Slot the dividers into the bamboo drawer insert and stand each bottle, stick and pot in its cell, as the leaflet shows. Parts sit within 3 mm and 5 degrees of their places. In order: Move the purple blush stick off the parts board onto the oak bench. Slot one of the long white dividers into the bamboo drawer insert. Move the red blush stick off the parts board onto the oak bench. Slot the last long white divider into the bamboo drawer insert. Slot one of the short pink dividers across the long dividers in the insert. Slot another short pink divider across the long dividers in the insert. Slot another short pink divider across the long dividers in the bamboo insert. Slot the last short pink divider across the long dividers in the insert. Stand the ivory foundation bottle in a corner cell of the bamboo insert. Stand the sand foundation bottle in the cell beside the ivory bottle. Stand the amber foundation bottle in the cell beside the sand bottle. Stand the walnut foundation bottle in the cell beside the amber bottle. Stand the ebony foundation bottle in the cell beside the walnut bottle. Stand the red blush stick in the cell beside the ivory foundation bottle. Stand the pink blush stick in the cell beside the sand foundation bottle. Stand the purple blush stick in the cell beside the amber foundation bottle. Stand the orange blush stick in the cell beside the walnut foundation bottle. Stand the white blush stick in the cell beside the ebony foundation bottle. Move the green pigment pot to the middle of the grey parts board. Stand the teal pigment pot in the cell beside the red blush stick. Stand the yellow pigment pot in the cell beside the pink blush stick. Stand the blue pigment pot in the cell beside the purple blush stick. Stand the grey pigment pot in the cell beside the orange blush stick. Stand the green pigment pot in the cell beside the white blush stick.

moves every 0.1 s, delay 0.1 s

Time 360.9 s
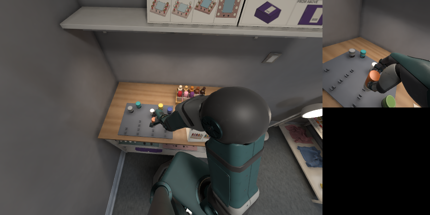C558 R487669332461592499498500600030t515523624i524568626m506569625e529541272 E535558

R546497534500513499500
R546498534500512499500
R546498534501512500500
R547498534501512500500
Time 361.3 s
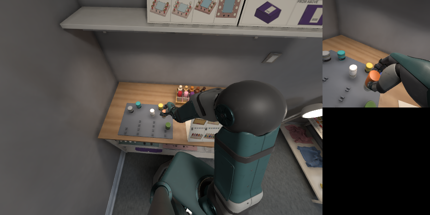C558 R506668347462592506517501599030t515523624i524568625m506569625e536542276 E535558

R547497534500511500500
R546497534500511499500
R546497534500510500500
R546497534500510500500
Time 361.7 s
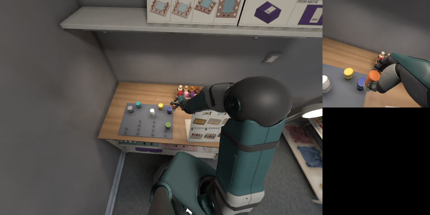C558 R525666362464592512533501594029t515523624i524568625m506569625e544544281 E535558

R547497534501510500500
R546497533501509499500
R546497533500508499500
R546497533500508500500
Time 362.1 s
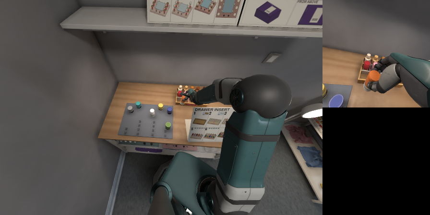C558 R543665376466592518547500589029t515523624i524568625m506569625e551548287 E535558

R546497533501508500500
R546497533501507500500
R545498532500507500500
R544503532500506500500
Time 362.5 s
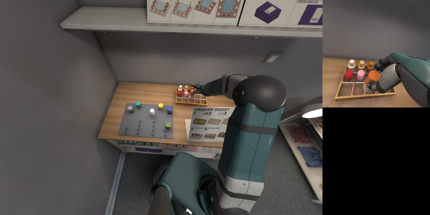C558 R563664392468592521557500582029t515523624i524568625m506569625e558554293 E535558

R542511530501506500500
R532526523501504500500
R521538515501503500500
R511535507
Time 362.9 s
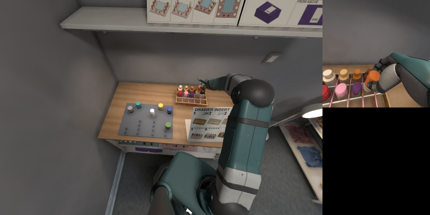C558 R579669404470592524563501577029t515523624i524568625m506569625e565565301 E535558

R504525501
R501513499
R501506499
hold
